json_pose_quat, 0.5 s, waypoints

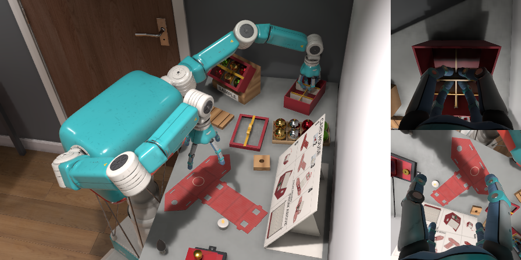R 352 38 266, 0 0 -100, 0 100 0, 126, tips 0 -73 123, 72 0 123, 0 72 123, -72 0 123. L 358 741 57, -3 -1 -100, 64 77 -3, 17, tips 0 15 122, 15 0 123, 0 -15 123, -15 0 123. Base. Camera 1026 -685 1341, -50 51 -70, 78 62 -9
{"right": {"position": [0.352, 0.038, 0.266], "rotation": [0.001, 0.000, -1.000, 0.000], "gripper": 0.126, "thumb": [0.000, -0.073, 0.123], "index": [0.072, 0.000, 0.123], "middle": [0.000, 0.072, 0.123], "ring": [-0.072, 0.000, 0.123]}, "left": {"position": [0.358, 0.741, 0.057], "rotation": [0.010, -0.341, -0.940, 0.010], "gripper": 0.017, "thumb": [0.000, 0.015, 0.122], "index": [0.015, 0.000, 0.123], "middle": [0.000, -0.015, 0.123], "ring": [-0.015, 0.000, 0.123]}, "base": [0.000, 0.000, 0.000]}

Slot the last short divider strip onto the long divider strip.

{"left": {"position": [0.359, 0.741, 0.069], "rotation": [0.004, -0.341, -0.940, 0.004], "gripper": 0.020, "thumb": [0.000, 0.016, 0.123], "index": [0.017, 0.000, 0.123], "middle": [0.000, -0.017, 0.123], "ring": [-0.016, 0.000, 0.123]}, "base": [0.000, 0.000, 0.001]}
